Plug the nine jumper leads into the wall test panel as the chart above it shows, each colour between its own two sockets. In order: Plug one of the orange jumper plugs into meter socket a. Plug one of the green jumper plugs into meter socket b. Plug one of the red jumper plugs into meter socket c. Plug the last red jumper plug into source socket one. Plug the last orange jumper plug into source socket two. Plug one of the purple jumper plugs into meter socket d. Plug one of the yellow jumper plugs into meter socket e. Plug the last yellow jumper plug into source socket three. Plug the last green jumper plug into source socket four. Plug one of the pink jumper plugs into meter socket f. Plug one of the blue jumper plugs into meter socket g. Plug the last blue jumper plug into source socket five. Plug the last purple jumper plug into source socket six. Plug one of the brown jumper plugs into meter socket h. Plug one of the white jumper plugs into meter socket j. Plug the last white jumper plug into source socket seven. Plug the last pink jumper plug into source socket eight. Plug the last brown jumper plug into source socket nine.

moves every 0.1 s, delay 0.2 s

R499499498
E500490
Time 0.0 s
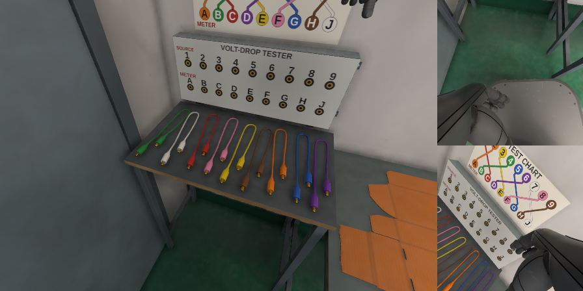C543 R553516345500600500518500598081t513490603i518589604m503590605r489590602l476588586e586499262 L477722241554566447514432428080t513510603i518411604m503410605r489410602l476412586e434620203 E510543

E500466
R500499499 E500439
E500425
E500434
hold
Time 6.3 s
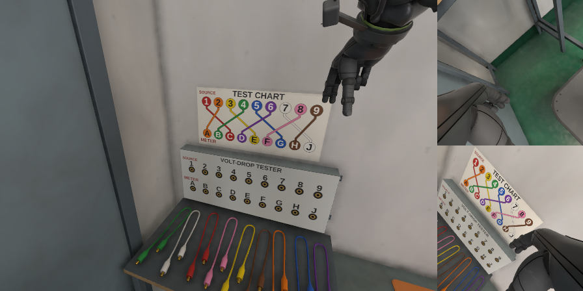C524 R553522343500600500518500598081t513489603i520589604m505590605r491533556l482533550e586506260 L447703253488594468479466408080t513510603i518411604m503410605r489410602l476412586e431615185 E510524

R500485498e503481499 L499486499e501482502
L500493499e501491502
hold
hold
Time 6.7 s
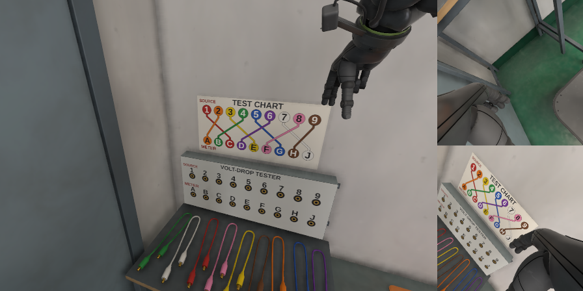C524 R553524343500600500518500598081t513489603i520589604m505590605r491533556l482533550e587507260 L447705253488594468479466408080t513510603i518411604m503410605r489410602l476412586e431615185 E510524

R499499499
R499499499
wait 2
R498500499
R494502499500499503500
R486506499499497507500
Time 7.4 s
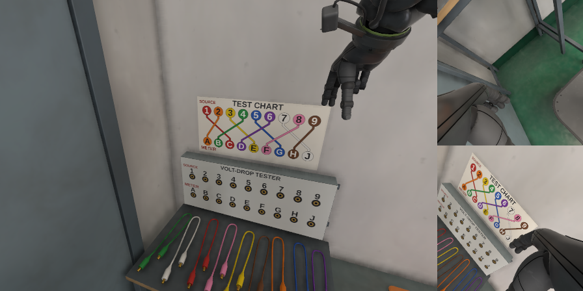C524 R553524343500600500518500598081t513489603i520589604m505590605r491533556l482533550e586507260 L447705253488594468479466408080t513510603i518411604m503410605r489410602l476412586e431615185 E510524

R477511499497494512500
R466515499495492518500
R456518497493490524500
R447518494492489531500e511525520
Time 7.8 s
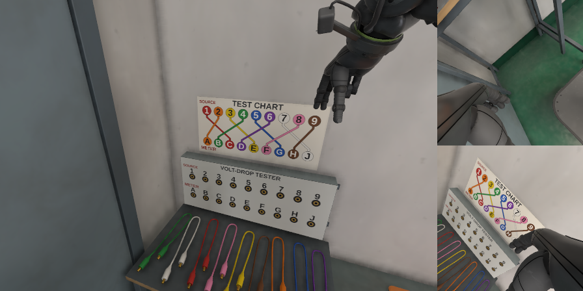C524 R546527343490599497513504599081t513489603i520589604m505590605r491533556l482533550e587509262 L447705253488594468479466408080t513510603i518411604m503410605r489410602l476412586e431615185 E510524

R440516489489489538500e514532522
R436510483486488544500e516538524
R437500477483489550500e518543524
R441487472479489555500e519549523
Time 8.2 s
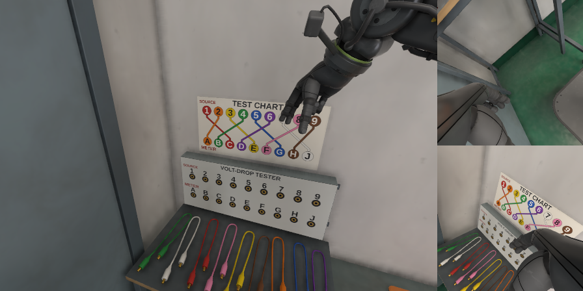C524 R528532340458589484498516599081t513489603i520589604m505590605r491533556l482533550e591517268 L447705253488594468479466408080t513510603i518411604m503410605r489410602l476412586e431615185 E510524

R451473469475491561500e521555521
R467459468470492565500e521563519
R488446471464493568500e522568514
R513436476459493571500e522571508
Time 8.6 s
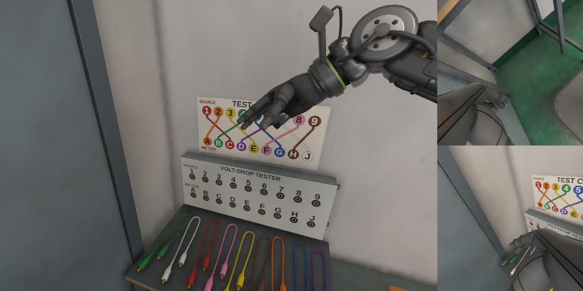C524 R510526331419544461473530591081t513489603i520589604m505590605r491533556l482533550e597532274 L447705253488594468479466408080t513510603i518411604m503410605r489410602l476412586e431615185 E510524

R541431483451493573500e522576502
R567433492441490574500e520579497
R591442501427481574500e517584490
R607459511414467574500e512583486
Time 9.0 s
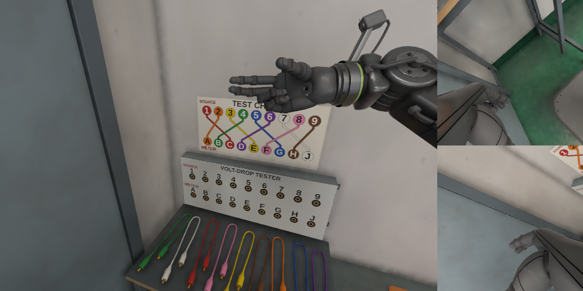C524 R516503324420459455441537571081t513489603i520589604m505590605r491533556l482533550e603553276 L447705252488594468479466408080t513510603i518411604m503410605r489410602l476412586e431615185 E510524

R612481518407450572500e508580481
R607504522407435570500e503576478
R596523521414423568500e500570475
R585538517422414568500e497566472
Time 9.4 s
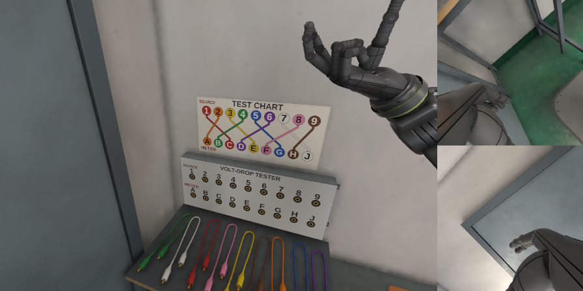C524 R551491331488401511401513507081t513489603i520589604m505590605r491533556l482533550e607577271 L447705253488594468479466408080t513510603i518411604m503410605r489410602l476412586e431615185 E510524

R574549511431409569500e495563468
R566560505437406572500e494561462
R557576500441409575500e493561453
R545595500441420571500e492559442
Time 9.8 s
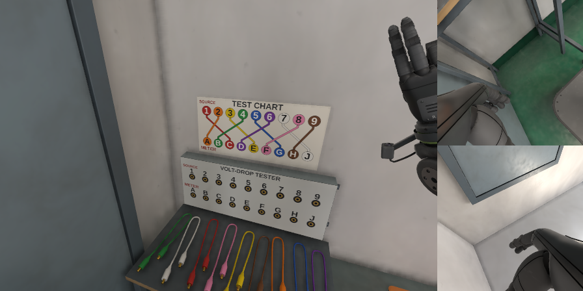C524 R576505338502442582448429451081t513489603i520589604m505590605r491533556l482533550e607595261 L447705253488594468479466408080t513510603i518411604m503410605r489410602l476412586e431615185 E510524

R529619502440441558500e492554433
R513643505437464536500e494544426
R503665500435482510500e497531421
R499678488436490488500e502517420
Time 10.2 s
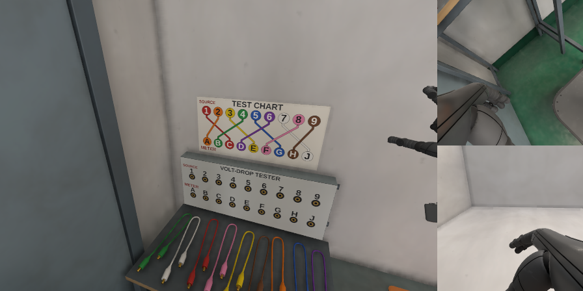C524 R587539340459489591530405502081t513489603i520589604m505590605r491533556l482533550e606612242 L447705253488594468479466408080t513510603i518411604m503410605r489410602l476412586e431615185 E510524

R501679468439490474500e507502421
R506669447443486468500e512487425
R509651428447480467500e516475432
R510629414452475470500
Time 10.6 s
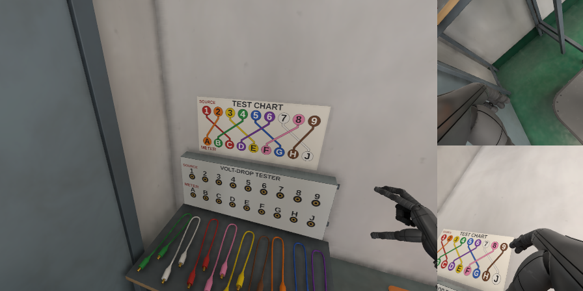C524 R587596334455552572512423563081t513489603i520589604m505590605r491533556l482533550e607615218 L447705253488594468479466408080t513510603i518411604m503410605r489410602l476412586e431615185 E510524

R508607406457471475500
R506586404462469480500e518459460
R504567405466467485500e518458469
R502550410470467490500e517459477
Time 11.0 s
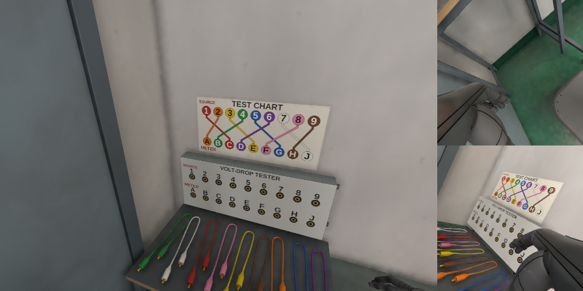C524 R590634305462588527474462589081t513489603i520589604m505590605r491533556l482533550e611606200 L447705253488594468479466408080t513510603i518411604m503410605r489410602l476412586e431615186 E510524

R501535417474468494500e515462484
R500524426478471498500e513466489
R500515435482474500500e512469493
R500509445485477502500e511473497
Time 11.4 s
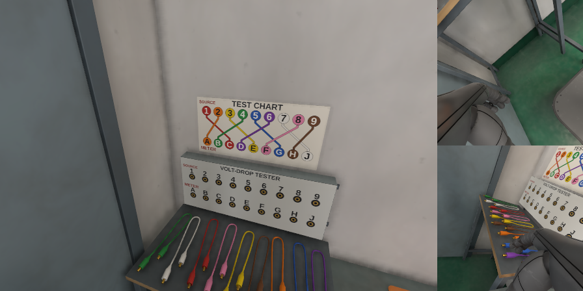C524 R591648278467594489443490581081t513489603i520589604m505590605r491533556l482533550e615595193 L447705253488594468479466408080t513510603i518411604m503410605r489410602l476412586e431615186 E510524

R499505455488481503500e509478499
R499502465490485503500e507483501
R499500475493489502500e505488502
R500499485495493501500
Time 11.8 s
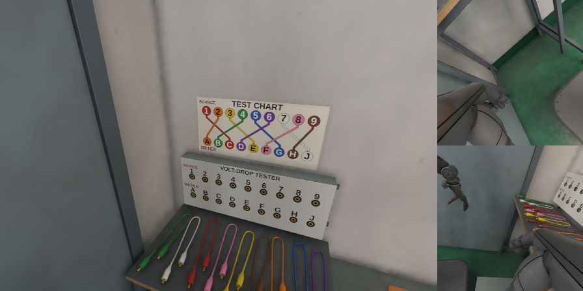C524 R591651261469590469427498568081t513489603i520589604m505590605r491533556l482533550e617588192 L447705253488594468480466408080t513510603i518411604m503410605r489410602l476412586e431615186 E510524

hold
R500500497499498500500
R499500499
R499500500
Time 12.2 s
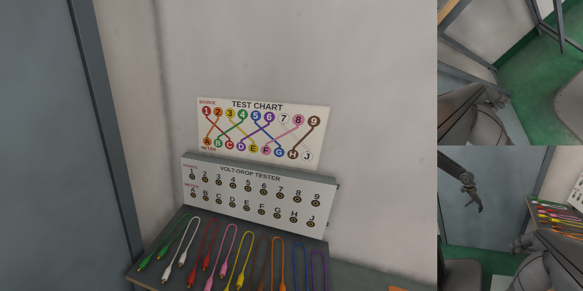C524 R591651257470588464423500563081t513489603i520589604m505590605r491533556l482533550e618586192 L447705253488594468480466408080t513510603i518411604m503410605r489410602l476412586e431615186 E510524

hold
hold
hold
hold
R498499501
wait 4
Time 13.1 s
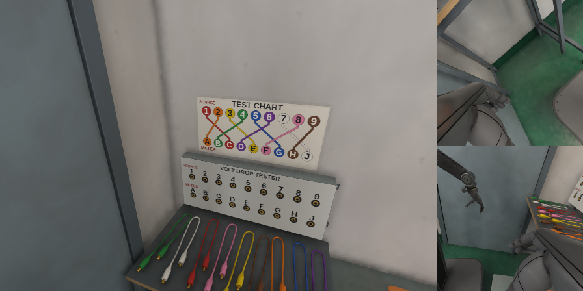C524 R591651257471588464422500563081t513489603i520589604m505590605r491533556l482533550e618586192 L447705253488594468480466408080t513510603i518411604m503410605r489410602l476412586e431615186 E510524

B503502504
B512506514
B525511527
R498500505499500500500 B537517540
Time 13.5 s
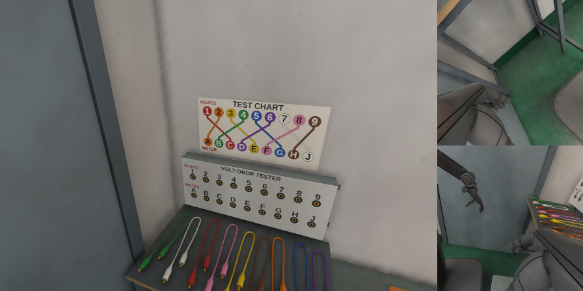C524 R590651258470589464422500563081t513489603i520589604m505590605r491533556l482533550e618586194 L446705254487594468480466408080t513510603i518411604m503410605r489410602l476412586e430615188 E510524

B546523552
B553527560
B557529564
B557530566
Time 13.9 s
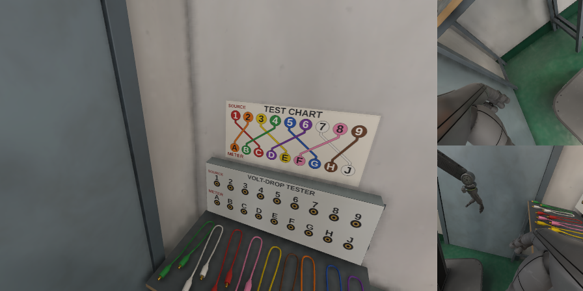C524 R590651258470588463422500563081t513489603i520589604m505590605r491533556l482533550e618586193 L446705253487594468480466408080t513510603i518411604m503410605r489410602l476412586e430616186 E510524

B555529564
B551526559
B544522550
B535517539
